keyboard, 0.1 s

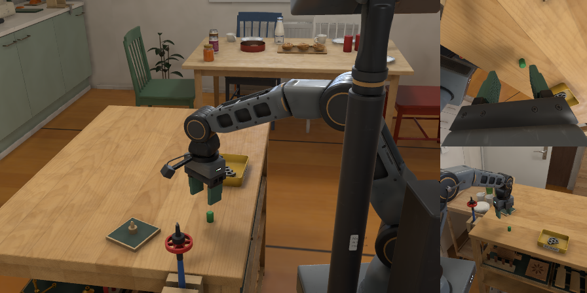R -50 608 968, -1 100 0, -69 -1 72, 55. Base. Camera 1579, -1 44 90, 100 2 0

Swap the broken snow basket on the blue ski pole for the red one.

> d3 f11 w9
